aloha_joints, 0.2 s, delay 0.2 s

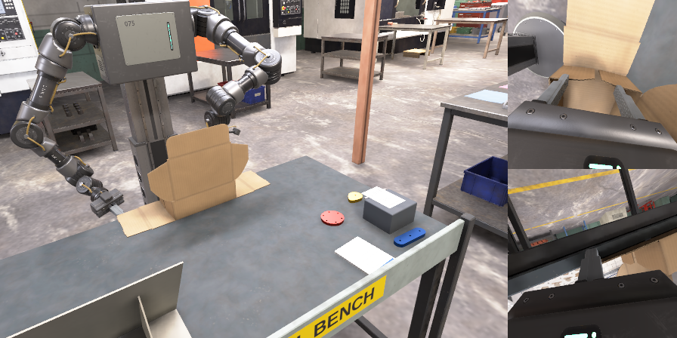R joints -3 40 -83 77 56 6 54, 326 -272 -16, 87 34 -35, -32 94 13, 0. L joints 67 16 -106 100 -71 -26 81, 397 115 88, 0 0 -100, 100 -4 0, 84. Torso joints 916. Base. Camera 1476 -387 680, -77 46 -45, 53 84 -5
[1.164, 0.285, -1.853, 1.751, -1.243, -0.455, 1.408, 0.76, -0.046, 0.694, -1.446, 1.350, 0.978, 0.109, 0.941, 0.00, 0.916, 0.000, 0.000, 0.000]

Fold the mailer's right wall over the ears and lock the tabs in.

[1.159, 0.285, -1.855, 1.735, -1.233, -0.455, 1.393, 0.76, -0.029, 0.705, -1.444, 1.375, 0.954, 0.085, 0.936, 0.00, 0.916, 0.000, 0.000, 0.000]
